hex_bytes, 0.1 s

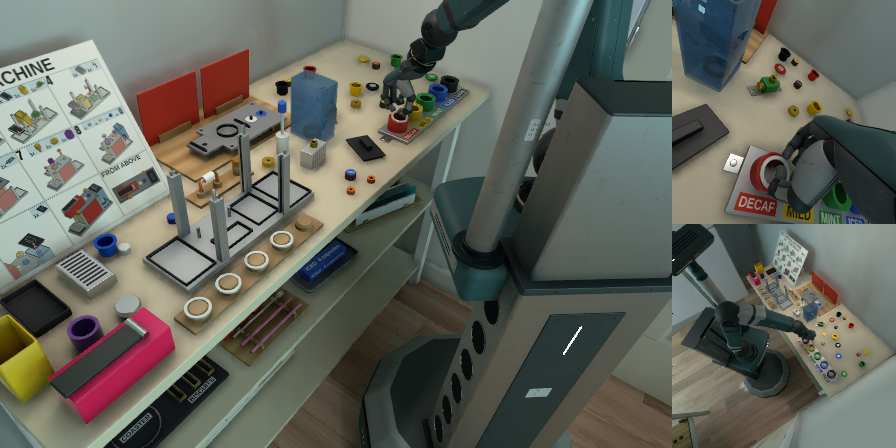R 188 590 1069, 13 97 -19, -55 22 81, 4, tips 18 33 107, 18 62 108, 6 43 74. Base. Camera 1471, 4 66 75, 100 -7 0

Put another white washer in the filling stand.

80582080B71C8067FCF43800800800800800800800800800800800800
